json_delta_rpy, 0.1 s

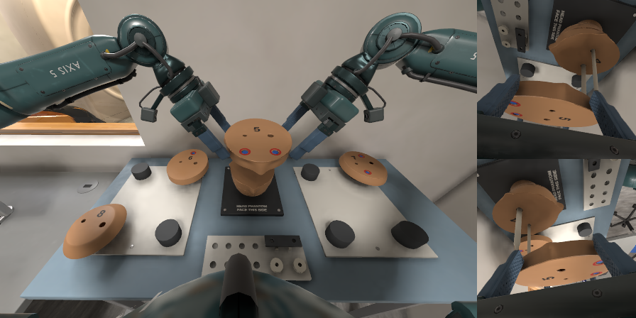R 420 -118 259, 0 54 -84, -100 1 1, 96. L 420 31 260, 0 -54 -84, 100 0 0, 96. Base. Head 0 40. Camera 114 0 458, 76 0 -64, 0 -100 0

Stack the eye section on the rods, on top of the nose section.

{"right": {"position": {"x": 19.7, "y": 0.0, "z": 0.5}, "grip": 0.86}, "left": {"position": {"x": 19.6, "y": 0.1, "z": -0.2}, "rotation": {"roll": 0.0, "pitch": 0.1, "yaw": 0.5}, "grip": 0.87}}
